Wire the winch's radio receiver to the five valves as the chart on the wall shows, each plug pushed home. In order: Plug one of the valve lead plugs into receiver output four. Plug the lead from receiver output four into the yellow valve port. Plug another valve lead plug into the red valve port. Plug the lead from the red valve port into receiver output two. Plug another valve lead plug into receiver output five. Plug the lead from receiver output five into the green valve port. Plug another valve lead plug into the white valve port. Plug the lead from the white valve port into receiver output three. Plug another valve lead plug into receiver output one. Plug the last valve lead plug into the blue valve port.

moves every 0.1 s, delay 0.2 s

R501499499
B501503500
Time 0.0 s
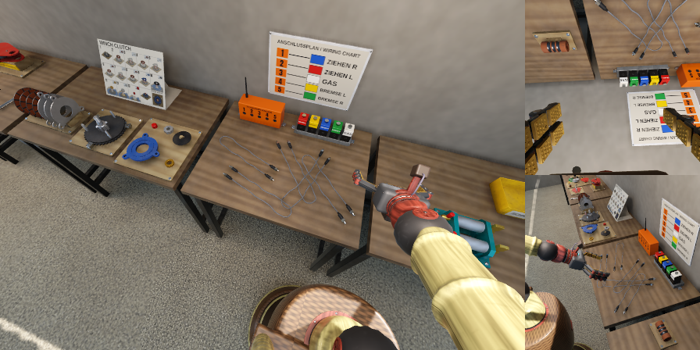C559 R580634326526562574406499533132e534534191

B503511500
R499498499 B505523500
B507534500
B510544501
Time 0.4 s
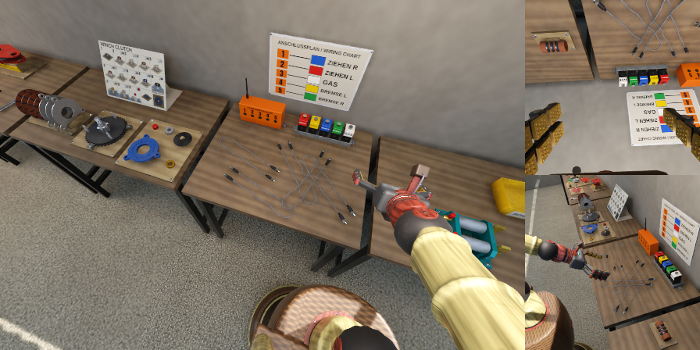C559 R580634326525562574406499533132e534535192

B512552501
B513558500
B514562500
B514564501
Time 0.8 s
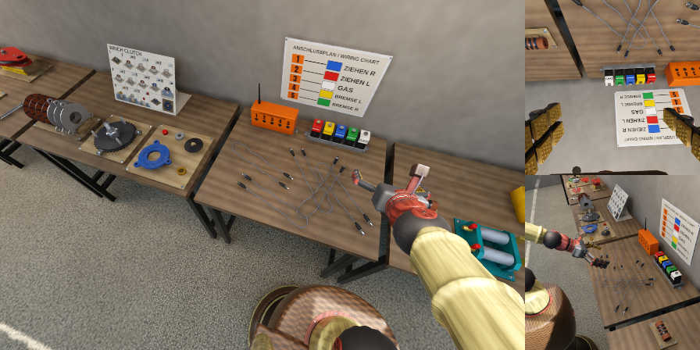C559 R580634326525562574406499533132e537534190

B514563501
B513560500
B512556500
B511550500
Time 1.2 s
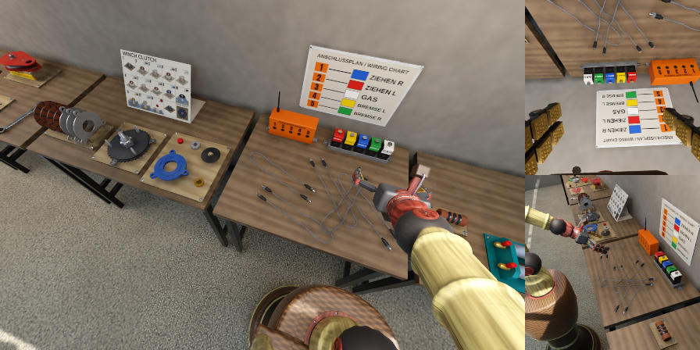C559 R581634326526562574406499533132e537534189

B509541500
B507531501
B505520501
B502509500
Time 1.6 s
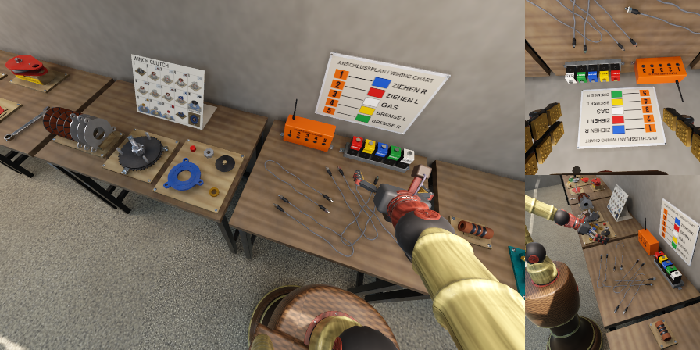C559 R581634325526563574406499533132e537534189

hold
hold
hold
hold
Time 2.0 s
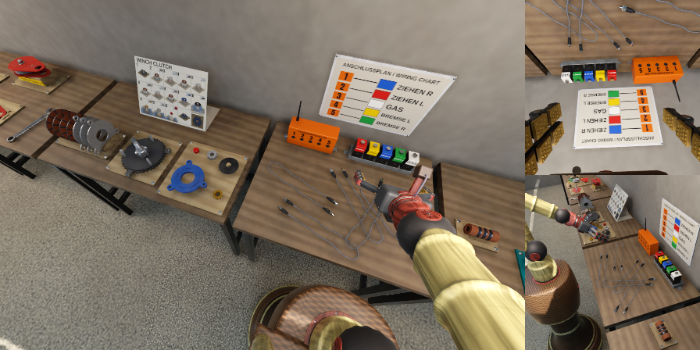C559 R581634325526562574406499534132e534535190

R499499501500499499460
R500499502499497497460
R500498504498494495460
R500499506497491493500
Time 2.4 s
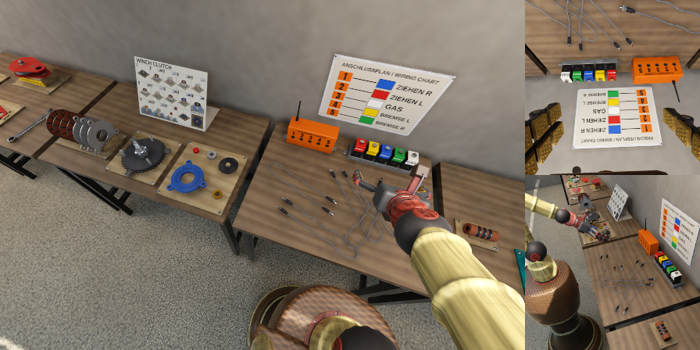C559 R581634326526562574405500532132e534535191

R501499509497488491500
R500499511496487490460
R499500510496486489460
R499500511496486488460
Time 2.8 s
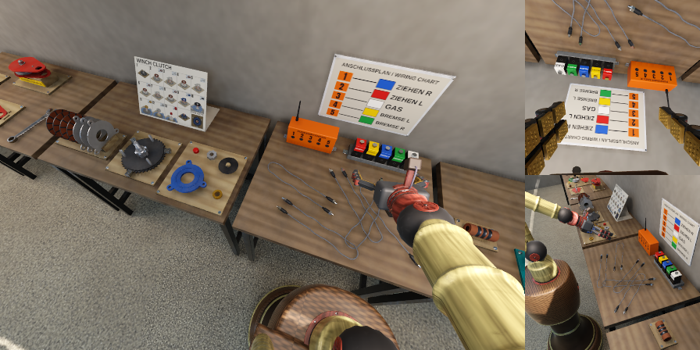C559 R580634330522563574402513517120e535535194

R500500511497486488460
R500499511497485489460
R499500510497485489460
R499500510497486489460
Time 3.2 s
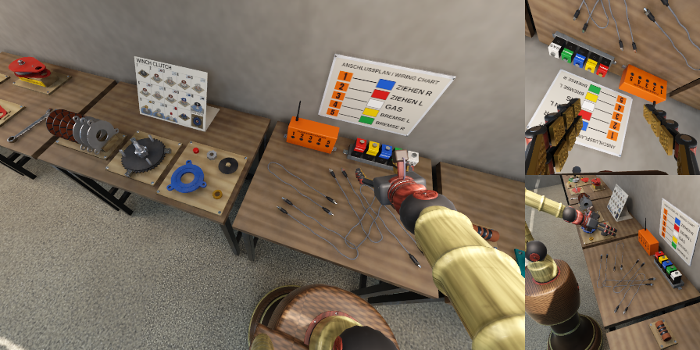C559 R580635335517564575405531495084e536537199

R500500510497486488460
R500501510497486488464
R500501510497486489500
R500500511497485489500
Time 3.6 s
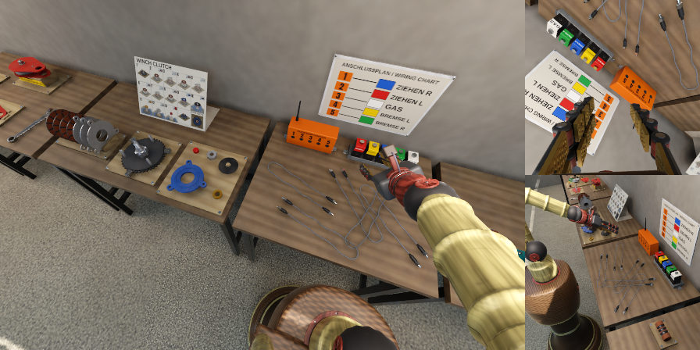C559 R579636341511566574416546472047e537539204

R500500511497485489500
R500501510497485488500
R500502510498485488500
R500502510498485489500
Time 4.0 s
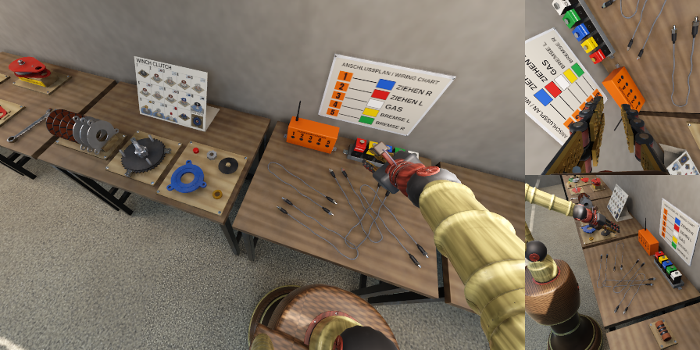C559 R579637346506568573433557452025e539540209

R499501509498485489500
R500501510498485489500
R500502510498485489500
R500503510498485489500
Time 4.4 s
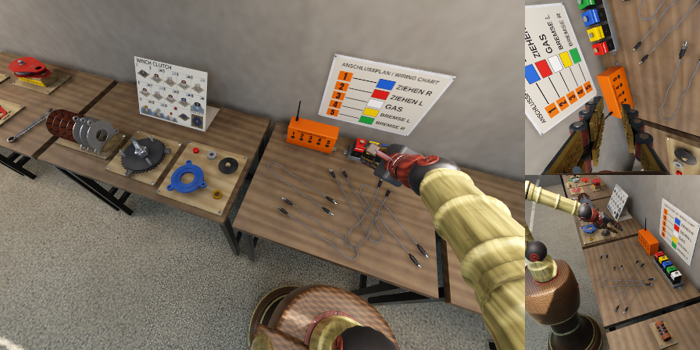C559 R579639351501570571457564437025e542542214

R500502509498485489500
R500502509498485489500
R501502509499485489500
R501503509499485489500
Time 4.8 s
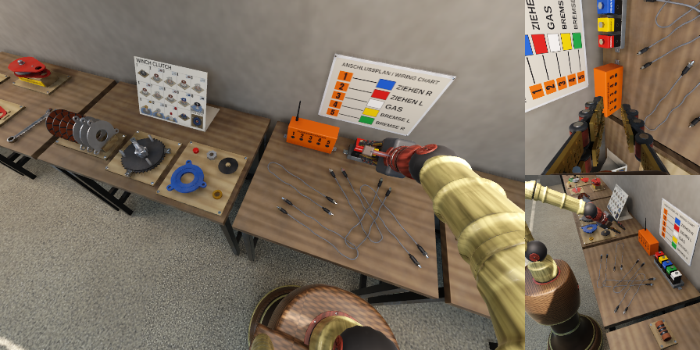C559 R578641356497573568484567427025e544543220

R500503509498484490500
R500502510498484490500
R501503509499485490500
R501503509499485490500
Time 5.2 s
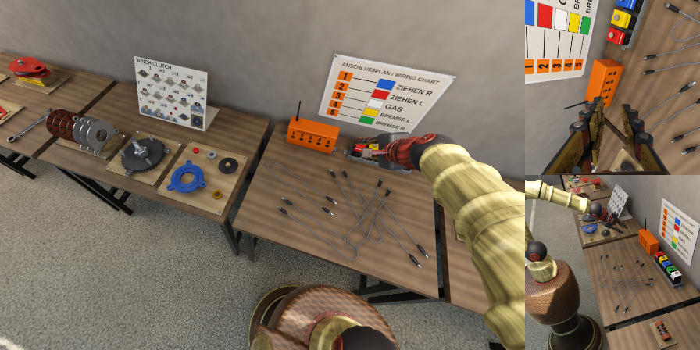C559 R578642361493576565512565425025e547545227

R501503508499484489500
R501503509499484490500
R501504509499484490500
R501503509499484490500
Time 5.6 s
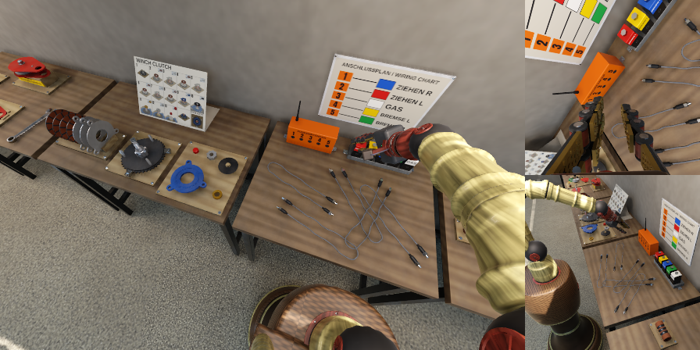C559 R578645365490579561540559430025e549546233

R501504508499484490500
R501504508499484491500
R502504508499484491500
R502504508499484491500
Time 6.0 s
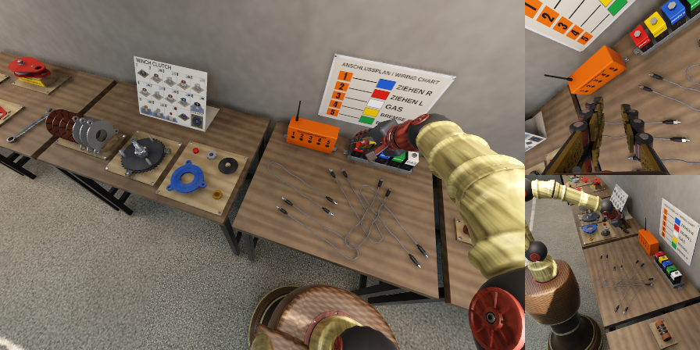C559 R579647369487582556564550442025e552548239

R502504508499483491500
R501504508500483491500
R501504508500484491500
R501504508499484491500
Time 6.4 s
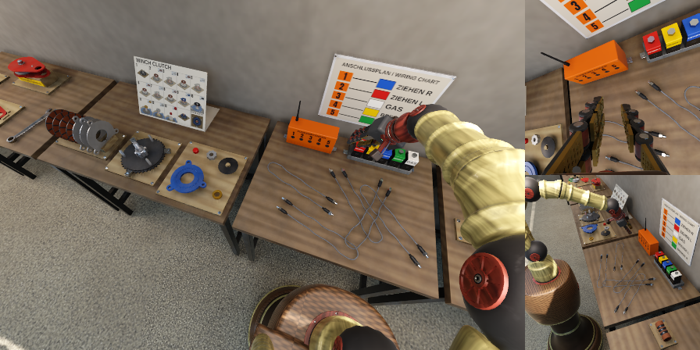C559 R579650374485584551583539460025e554550246

R502504508499483491500
R502505508499483491500
R502505508499483492500
R502504508499483492500
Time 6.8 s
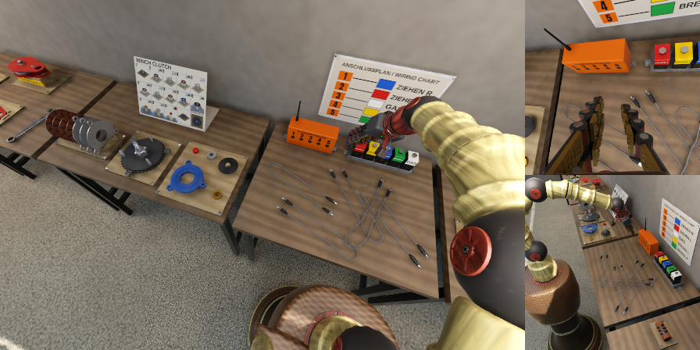C559 R580652378484587546595527483025e556552253

R503504507499483492500
R502505507499483493500
R502505507500483493500
R502505507500483493500
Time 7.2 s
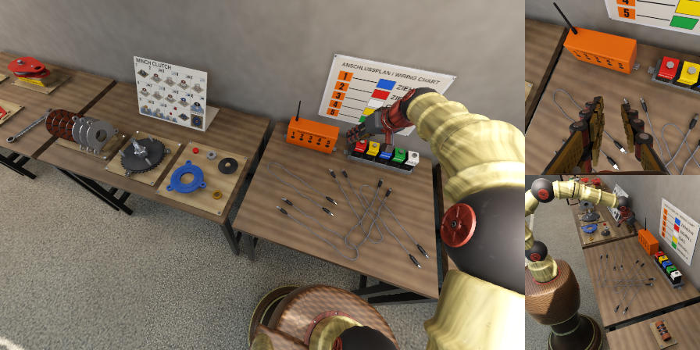C559 R580655382483590540599515508025e558554260

R503504507499484493500
R503504506499485494500
R502503505499488495500
R501503502499490496500
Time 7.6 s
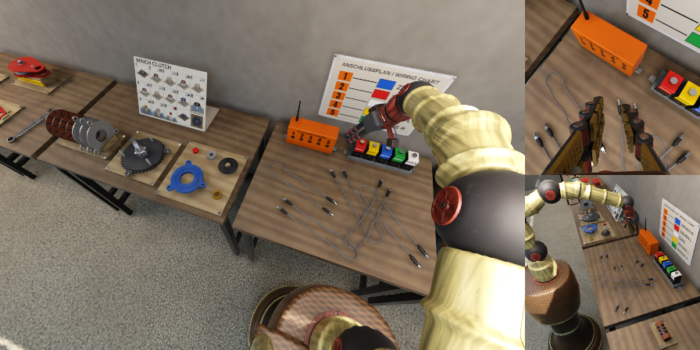C559 R581658385483593534594505532025e560557267

R501500502500493497500
R501500500500496498500
hold
hold
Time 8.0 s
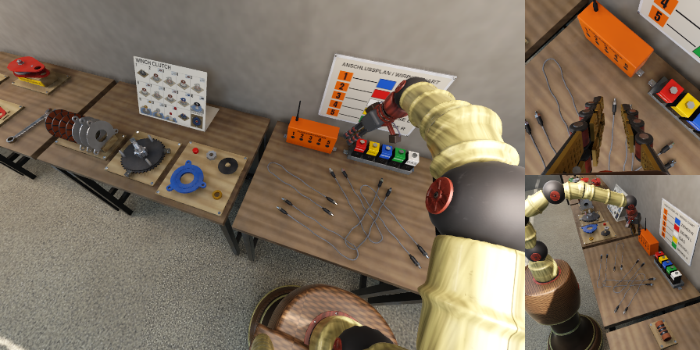C559 R581660387484594530589501545025e561558271

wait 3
R501497498
R501496497
hold
hold
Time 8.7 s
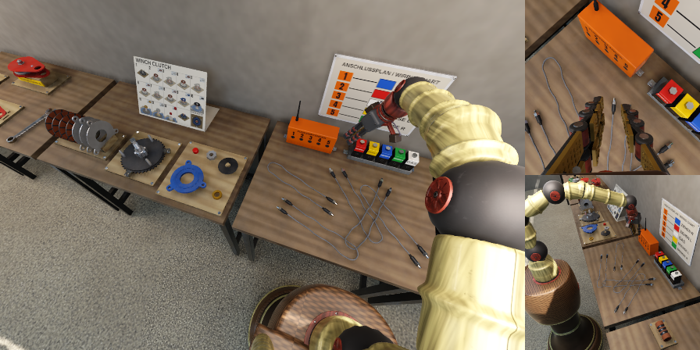C559 R581660387484594530589501545025e561559271

hold
hold
R501501499
R501506498e501516502
R500512498e501522502
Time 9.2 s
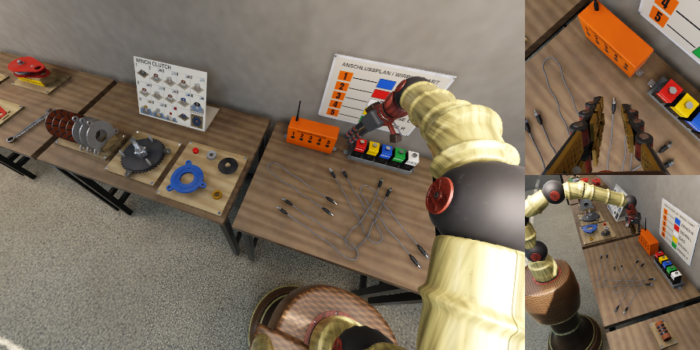C559 R582659387484594530589501545025e561558271

R500517498e501524503
R501519500e502524504
R501526498e502527505
R500527499e502527505
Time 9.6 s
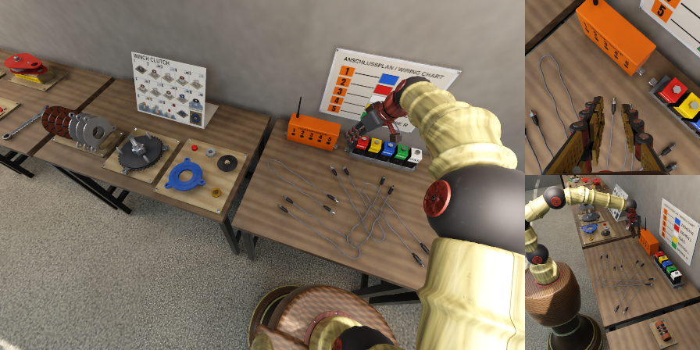C559 R582659387484594530589500546025e561558270

R500523499e502525504
R500519498e501524503
R501518498e501523503
R501520498e502523504
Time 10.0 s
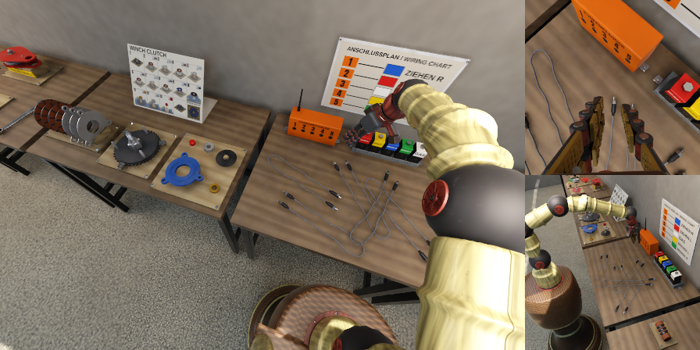C559 R581661387484594530589501545025e561559271

R501519499e502522504
R500518499e502522504
R500517498e501521503
R500517498e501521503
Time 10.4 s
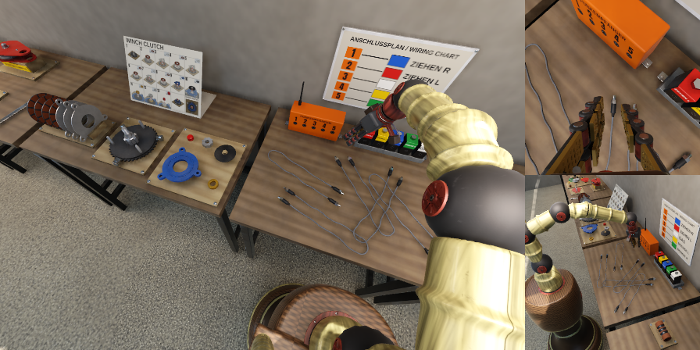C559 R582661387484594530589501545025e561559271

R501517498e502521504
R501517499e502521504
R501516499e502520504
R500516499e501520503
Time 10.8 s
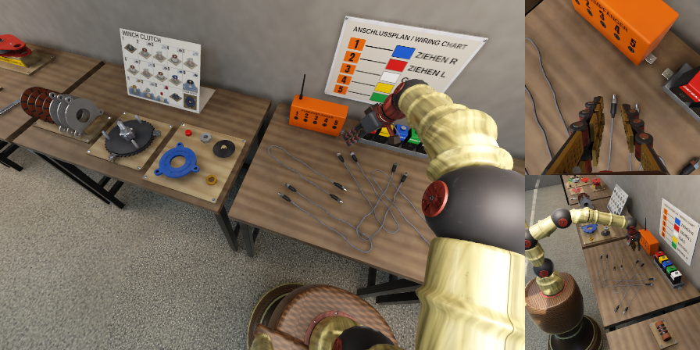C559 R582661387484594530589501545025e561560271

R500516498e501520503
R500516498e501520503
R501513499e501519503
R501509499e501517502
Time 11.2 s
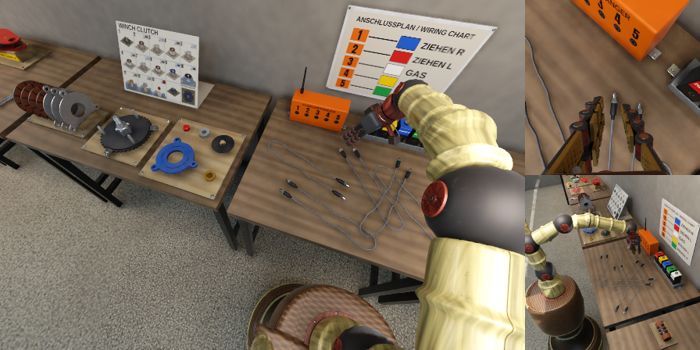C559 R581661387484594530589501545025e561560271

hold
hold
hold
hold
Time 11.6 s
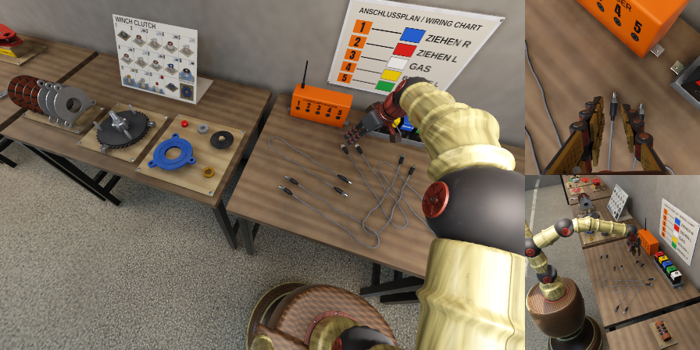C559 R582659387484594530589500545025e561560270

R500500499
R500500499
R500503498501501501500
R500507497501503501500
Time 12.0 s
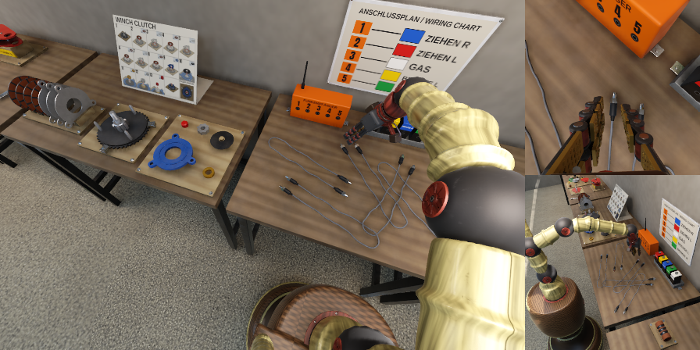C559 R582660387484594530589501545025e561560271

R501515497500506500500
R501522497500507500500
R500527497500506501500
R501527497
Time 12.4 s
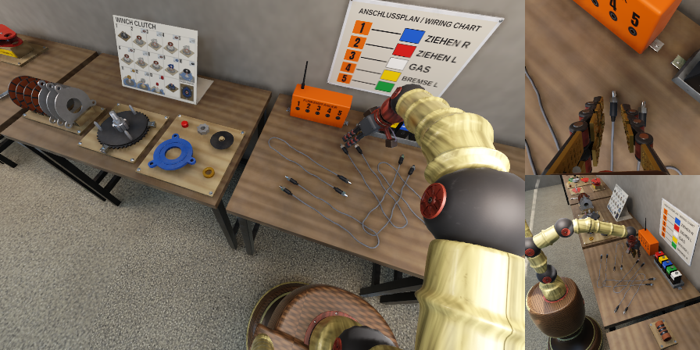C559 R582665386485594532592501540025e561561271

R501521497501502500500
R501514498
R500508498
R500505499
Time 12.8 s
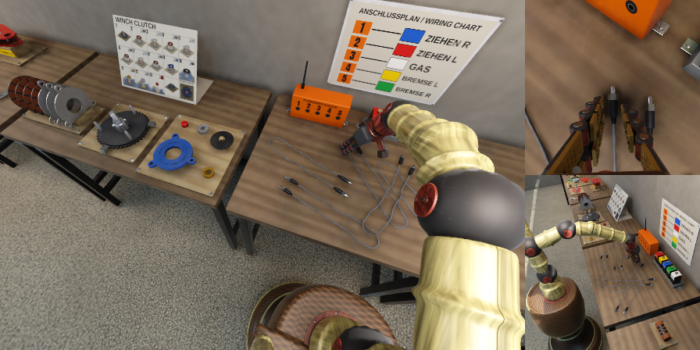C559 R582676385486594533594502535025e561565272

hold
hold
hold
R500502499500500500475
hold
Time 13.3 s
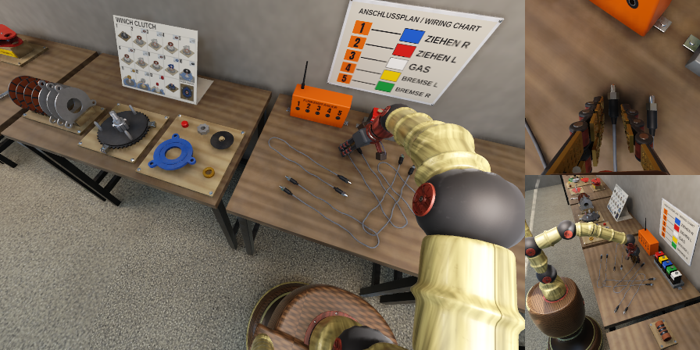C559 R582678386486593533594501535025e562566274

hold
hold
hold
hold
hold
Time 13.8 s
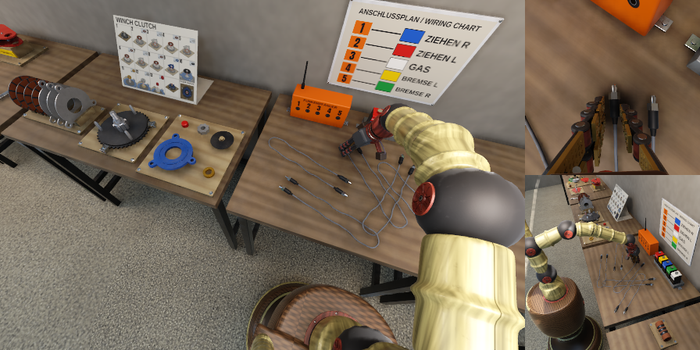C559 R581678386486594532594502535018e562566274

hold
hold
hold
hold
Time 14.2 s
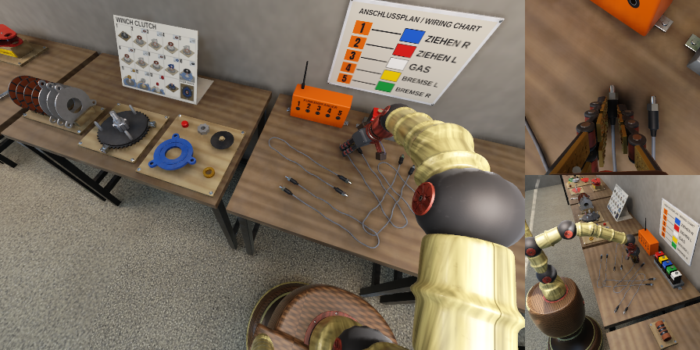C559 R582678386486593533594502535013e562566274

hold
R502496499
R502489499
R500476499502504500500
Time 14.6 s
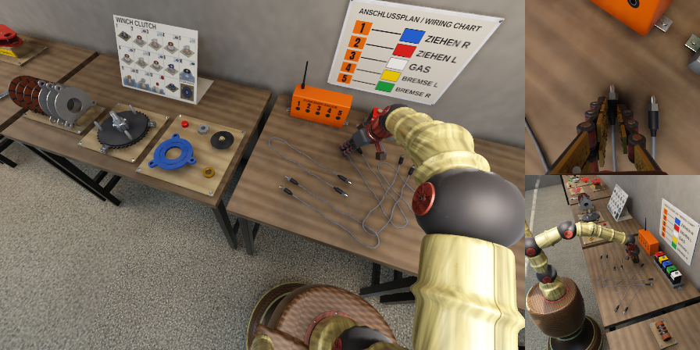C559 R582678386486593533594502535013e562566274

R498466500504508501500
R493462504505513501500
R488465510506517502500
R480473517505518501500
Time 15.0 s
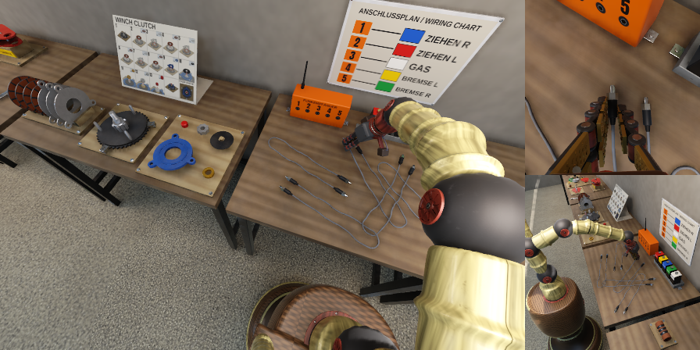C559 R581668386489592538596501527012e560562269

R475481522503518500500
R471491526500519500500e486504518
R471498528498519501500e487511527
R473504527496518501500
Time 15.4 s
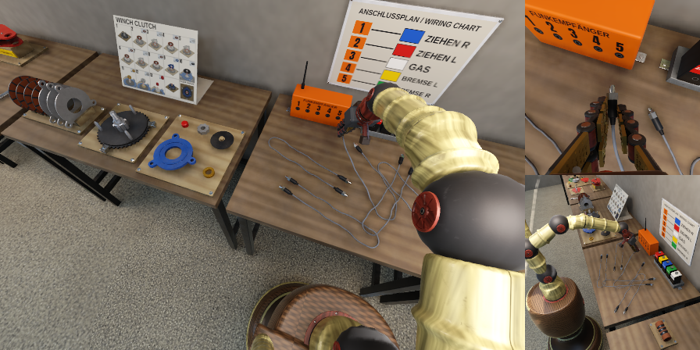C559 R572658395500590544600500500012e555557267

R478507527495517501500
R488513522496512502500
R497515517497507502500
R502511510499504501500
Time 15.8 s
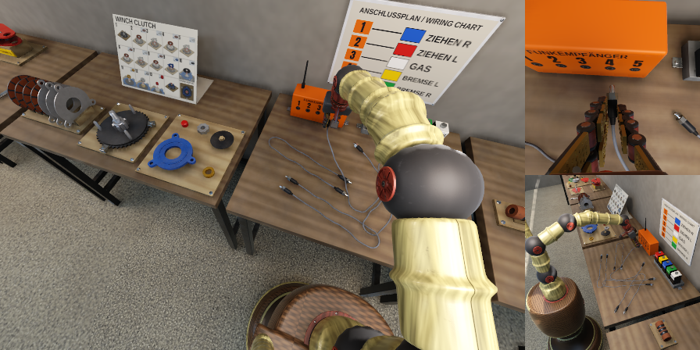C559 R561661407510593536597500474012e549561280

R502506505
R501502500501500500500
hold
hold
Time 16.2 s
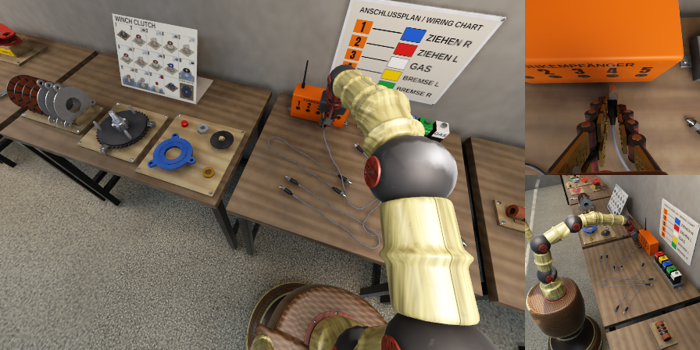C559 R561666411511594533595500469012e549566287

hold
R501498502
R502498505499500501500
R503498506
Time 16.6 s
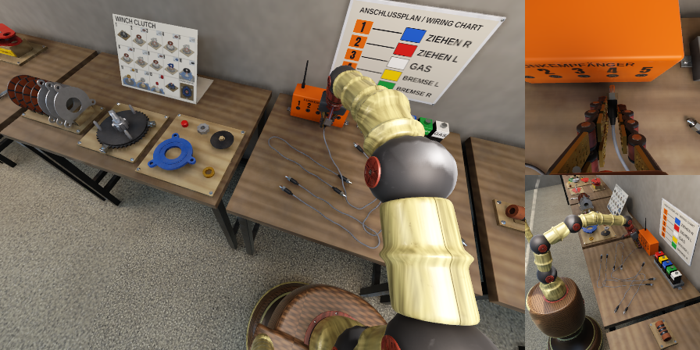C559 R561666411511594534595500470012e549567288

R504498506
R503498505
R503497505
R503497505
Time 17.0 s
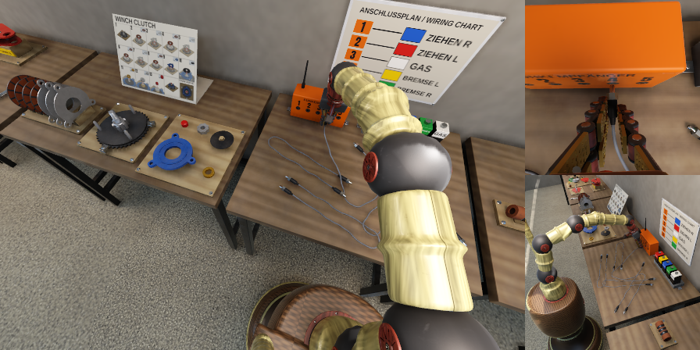C559 R562666414510594532595501470012e550568291

R503497507
R503497507502500499500
R503496508503500499500
R503495509504500499500
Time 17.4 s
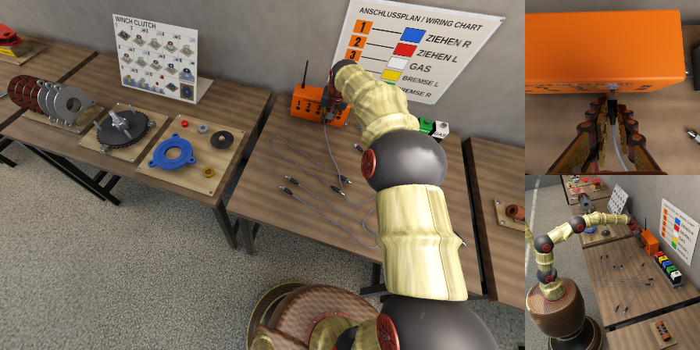C559 R563666417510594532595500469012e550569294

R503495510505500499500
R503494508
hold
hold
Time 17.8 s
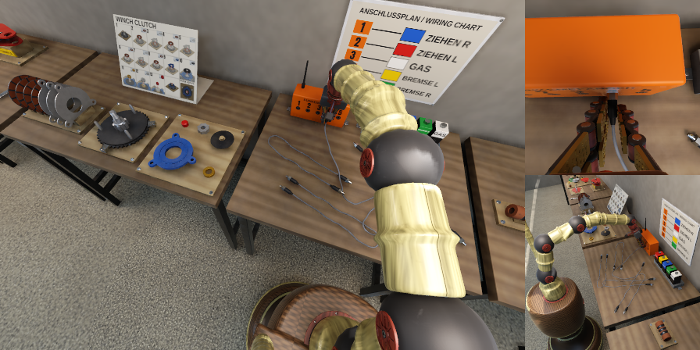C559 R564666419511594533595500469012e550570295

hold
hold
hold
R501496503502500500500
R500498499501500500512
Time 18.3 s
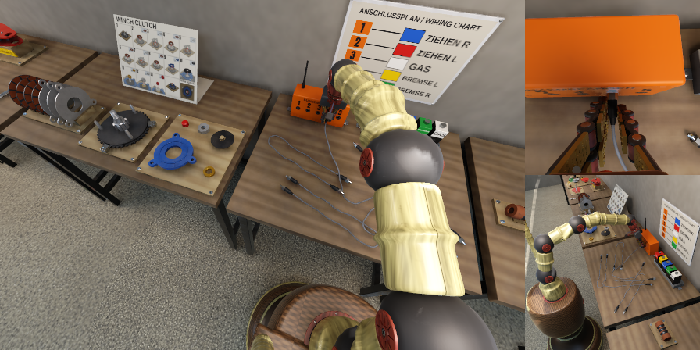C559 R564666419511594533595500469012e550571296

R500498498
hold
hold
hold
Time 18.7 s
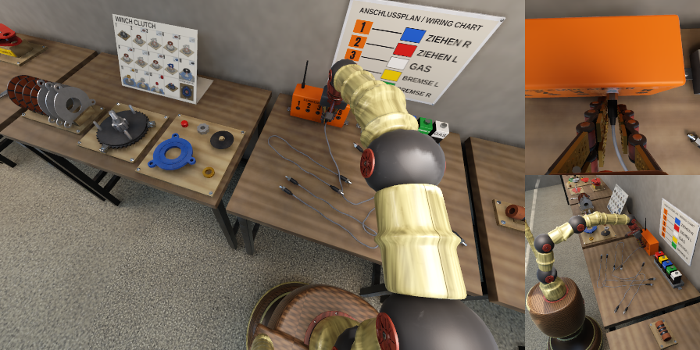C559 R564666418511594533595500469015e550570294

hold
hold
R500494497
R499489495
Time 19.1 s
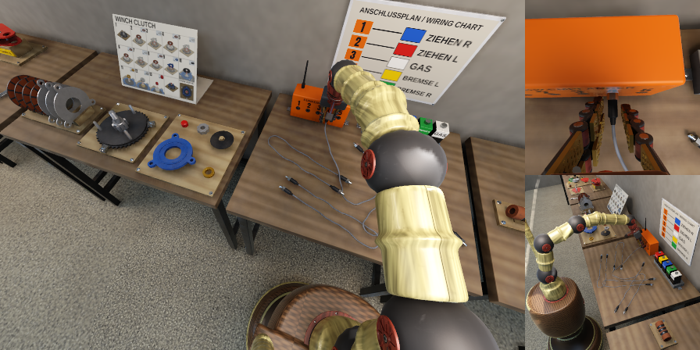C559 R564666417511593534595500469025e550569293

R499482492500499500500
R500478489501497500500
R504478487502492500500
R509481484503487499500
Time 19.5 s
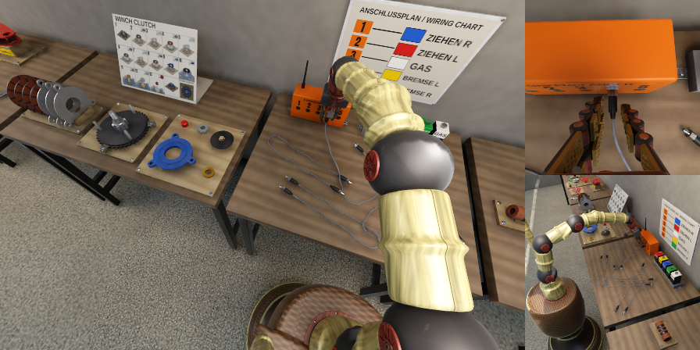C559 R563661415511593534595500470025e550567290

R515487483504484499500
R518491483504483500500
R520497483503482500500
R520500484502482500500
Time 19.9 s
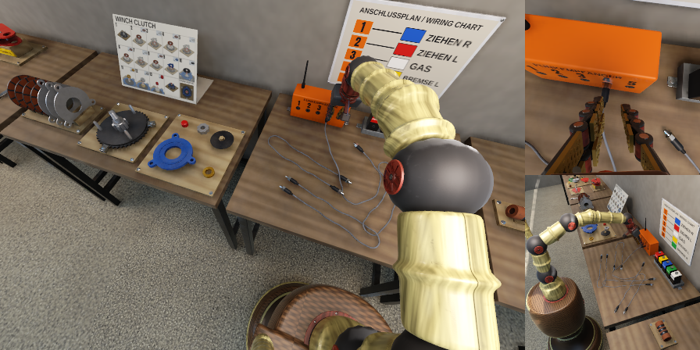C559 R568654409504591541599500489025e552561281

R520502484502482500500
R521502485501481500500
R521503485500481500500
R521504485500482500500
